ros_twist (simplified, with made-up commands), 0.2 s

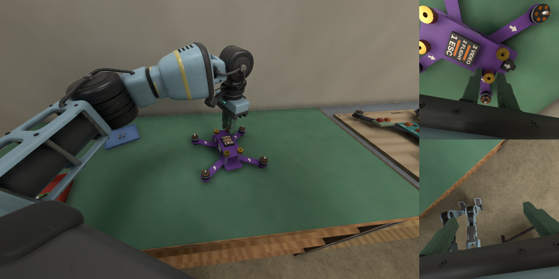R 366 -339 205, 0 0 -100, 0 -100 0, 110. L 604 91 74, -1 -1 -100, 67 74 -1, 25. Base. Head 19 44. Camera 217 27 385, 68 24 -69, 33 -95 0

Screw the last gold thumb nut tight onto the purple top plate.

right_twist: {linear: {x: 0.000, y: 0.000, z: 0.000}, angular: {x: 0.00, y: 0.00, z: 0.00}}
right_gripper: {position: 0.110}
left_twist: {linear: {x: 0.000, y: 0.000, z: 0.000}, angular: {x: -0.02, y: 0.00, z: 2.10}}
left_gripper: {position: 0.025}
cmd_vel: {linear: {x: 0.000, y: 0.000}, angular: {z: 0.00}}
head: {pan: 0.00, tilt: 0.00}
